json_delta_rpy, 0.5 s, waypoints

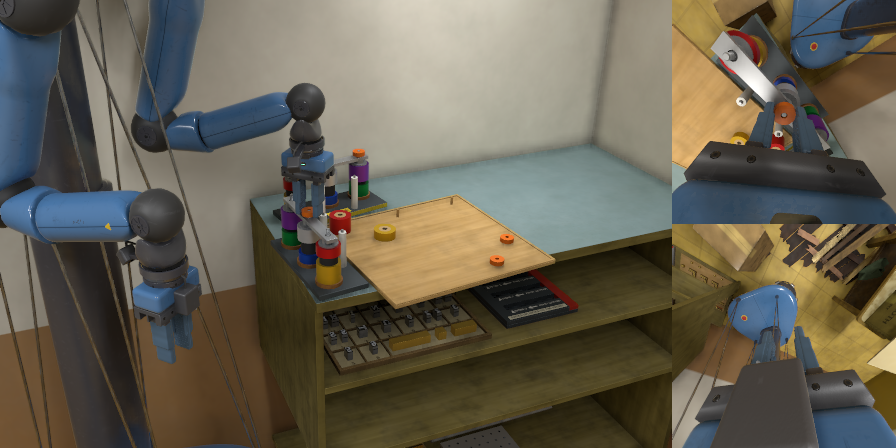R 239 -239 124, 0 0 -100, -15 -99 0, 30. L 270 245 140, 0 0 -100, -100 10 0, 28. Base. Camera 790 -1033 808, -30 84 -46, 94 33 -1

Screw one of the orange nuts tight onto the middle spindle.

{"right": {"position": {"x": -0.2, "y": -0.6, "z": -0.2}}, "left": {"position": {"x": -0.8, "y": -1.5, "z": -1.3}, "rotation": {"roll": -0.4, "pitch": 0.2, "yaw": -68.0}, "grip": 0.20}, "base": {"forward": 0.1, "left": -0.1, "turn_left": 0.0}}
